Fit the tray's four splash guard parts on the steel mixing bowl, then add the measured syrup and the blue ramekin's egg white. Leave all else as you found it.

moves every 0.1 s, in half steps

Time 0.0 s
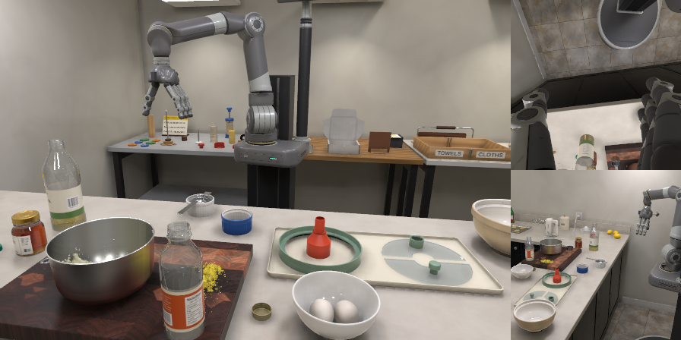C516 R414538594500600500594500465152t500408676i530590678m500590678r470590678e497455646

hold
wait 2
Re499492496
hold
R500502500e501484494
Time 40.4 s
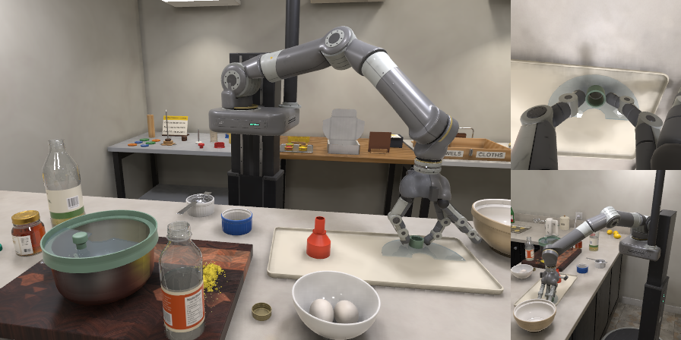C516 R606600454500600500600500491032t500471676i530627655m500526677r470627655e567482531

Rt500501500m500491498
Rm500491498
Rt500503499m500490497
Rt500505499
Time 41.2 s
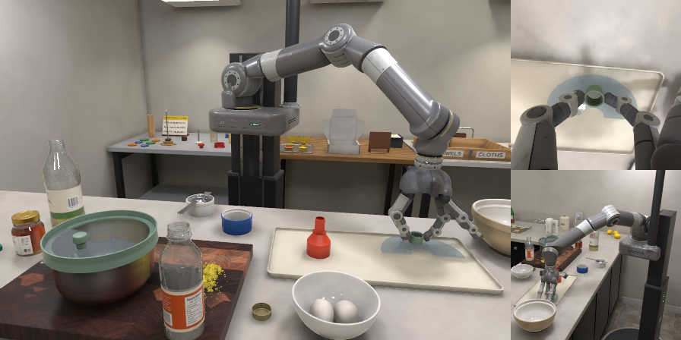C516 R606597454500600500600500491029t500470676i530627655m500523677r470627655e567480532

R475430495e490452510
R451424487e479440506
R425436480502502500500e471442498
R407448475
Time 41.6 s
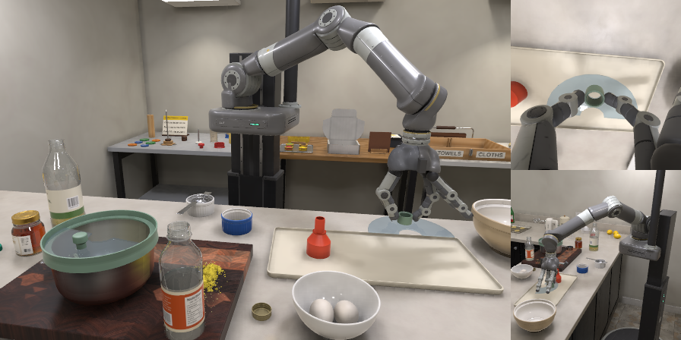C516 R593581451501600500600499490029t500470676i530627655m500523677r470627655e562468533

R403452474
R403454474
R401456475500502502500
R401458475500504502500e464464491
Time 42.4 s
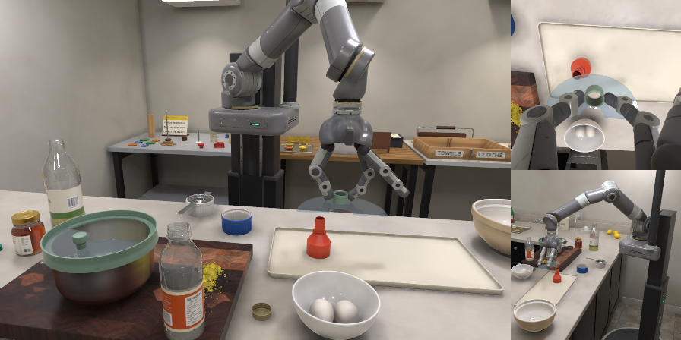C516 R549564440501600500599499487029t500470676i530627655m500523677r470627655e544449528

R396478478500504502500
R396482478500504500500e459488478
R394486478500506500500e460494475
R392488479500506502500e458494474
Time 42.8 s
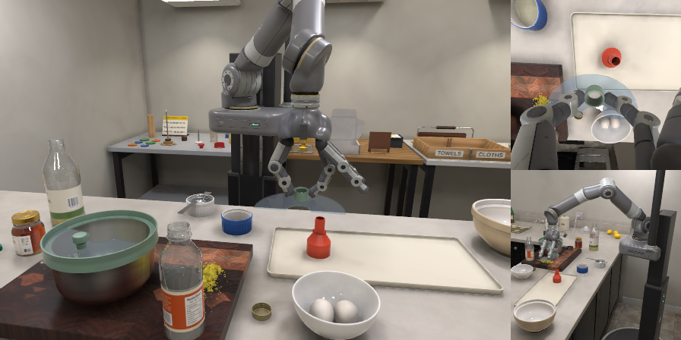C516 R526560435501600500599499483029t500470676i530627655m500523677r470627655e534446523

R392488479500506502500e458496472
R392490479e456500472
R392492479500504500500e453504470
R394490478500506500500e453506470
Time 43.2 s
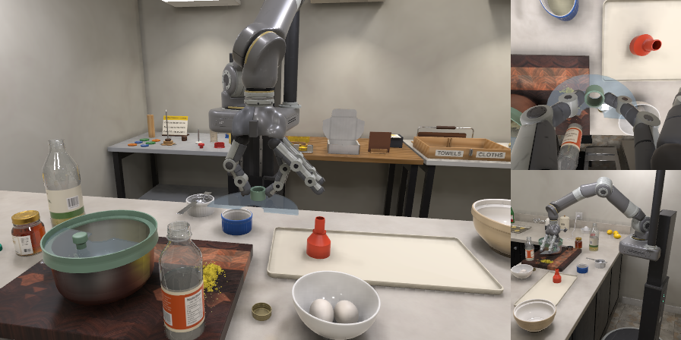C516 R501558430500600500598500480029t500470676i530627655m500523677r470627655e524446517

R394490478500506500500e453508470
R392490479500506502500
R392490479498506502500
R392492479498504500500
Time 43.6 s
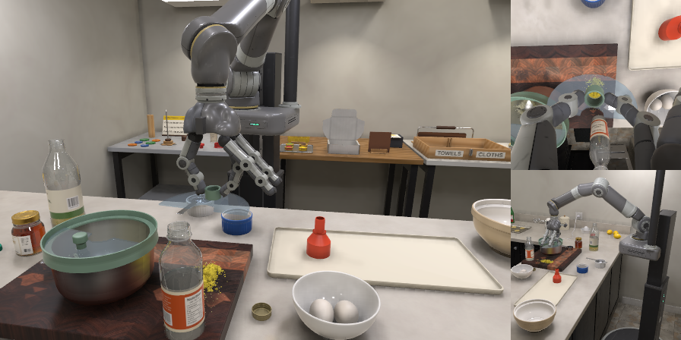C516 R478556425500600500597500476029t500470676i530627655m500523677r470627655e513448510

R392490481500504500500e443520470
R394490478500506500500e445526470
R394492478498506500500e443528468
R394490480498504500500
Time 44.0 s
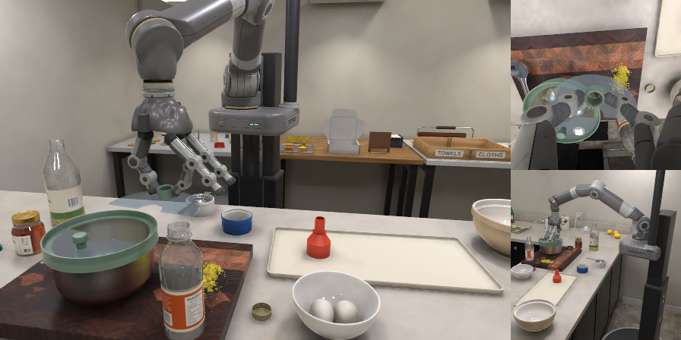C516 R457554420500600500596500473029t500470676i530627655m500523677r470627655e500453503

R398490481498504500500
R411492483500504500500
R432494485500504500500
R455496490
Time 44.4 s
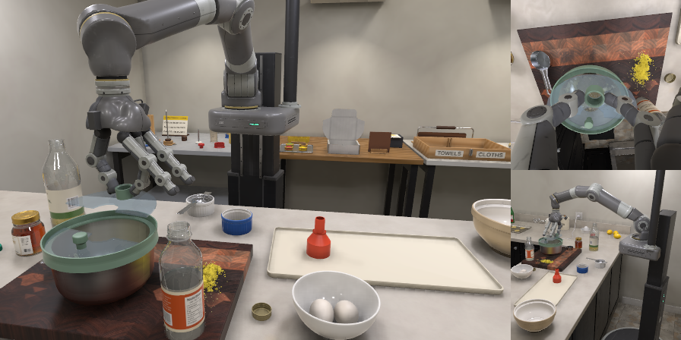C516 R436552416501600501595500470029t500470676i530627655m500523677r470627655e486460498

hold
R498500500
R502500500
hold
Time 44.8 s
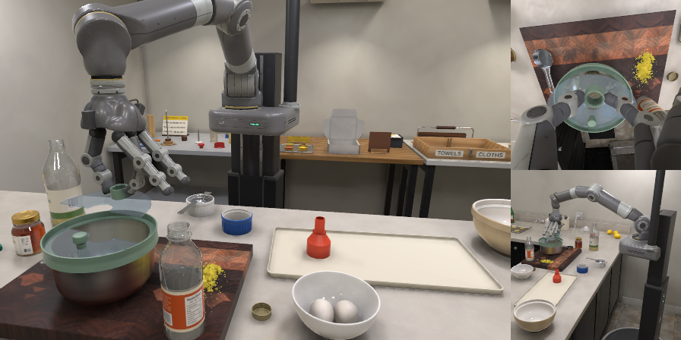C516 R435552416500600500595500470029t500470676i530627655m500523677r470627655e484460498

hold
R503526504495500503500
R503550505491498506500
R505550505493496505500e520502496
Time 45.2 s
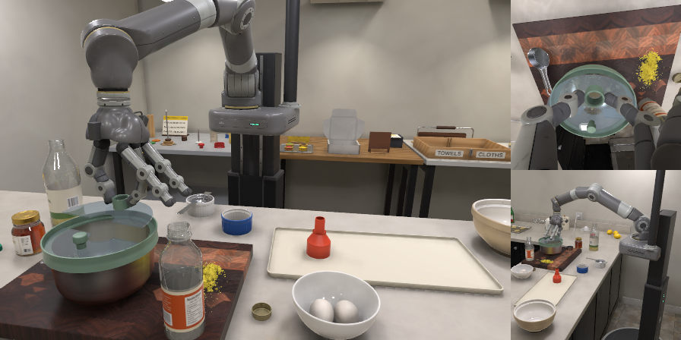C516 R435559417498600496596501470029t500470676i530627655m500523677r470627655e487460498

R502538502495498503500e515506495
R500526502
R499518504
R500514502
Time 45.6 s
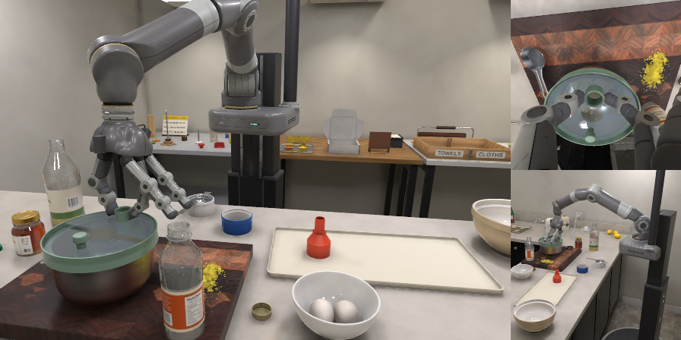C516 R436565417497600495596501471029t500470676i530627655m500523677r470627655e489461498

R500514502
R500508500
hold
hold
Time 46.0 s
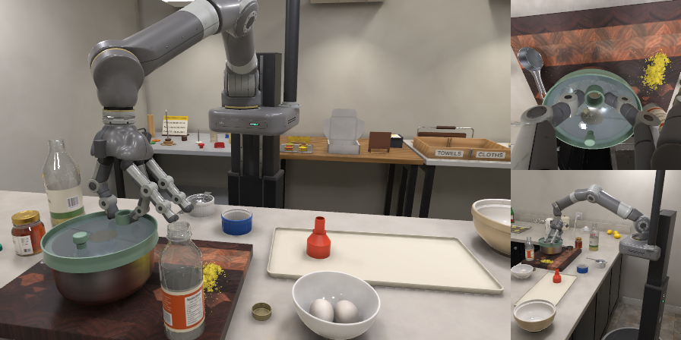C516 R436567417497600495596501471029t500470676i530627655m500523677r470627655e488461497

hold
Rt500488500m500506500
Rm500505499
Rt500489499
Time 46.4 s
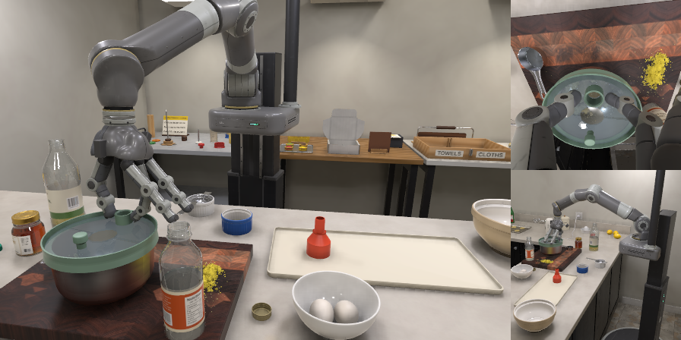C516 R436567417497600495596501471039t500464676i530627655m500526677r470627655e488461497

Rt500493499m500507500
Rt500499500m500510501
Rt500502500m500510501
Rm500507501
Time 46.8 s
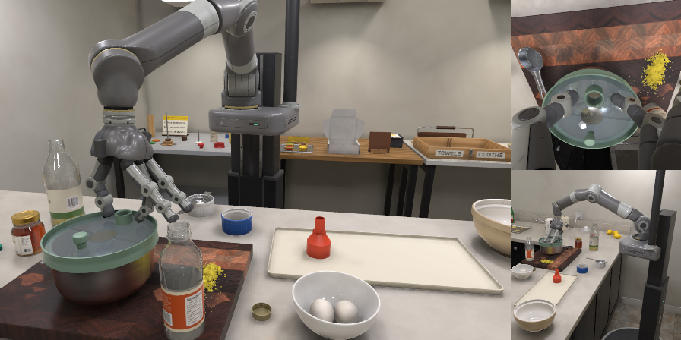C516 R436566417497600495596501471054t500459676i530627655m500536677r470627655e488461497

hold
hold
R500478502t500501500
R500456502
